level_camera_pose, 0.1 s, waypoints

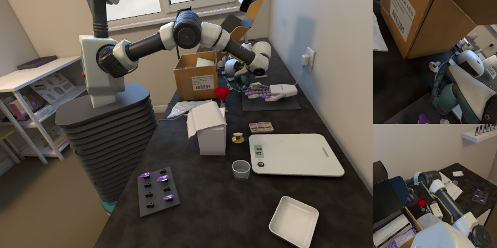R 205 440 896, 0 100 -1, -41 1 91, 0, tips 17 38 106, 19 52 108, 7 44 67, -10 41 60, -21 40 54. Base. Camera 1195, -9 55 83, 99 16 0
R551610474500600499459501591000t500500500i500500500m500500500r500500500l500500500 B500500500

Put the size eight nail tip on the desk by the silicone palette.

Rt500502499i500498499l501500500
